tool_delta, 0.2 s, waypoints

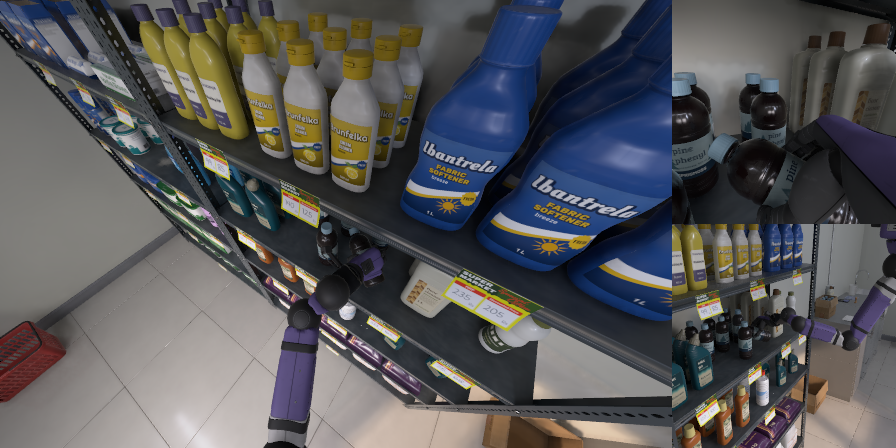R 86 603 367, -3 77 64, 93 -21 30, 60, tips 15 9 123, 21 84 123, 4 84 123, -12 85 119, -28 88 105. Base. Head 33 51. Camera 1864, 0 78 63, 100 0 0

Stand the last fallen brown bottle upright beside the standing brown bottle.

R506496493497518504485t501533492i499481499m500489498r500496500l501497500
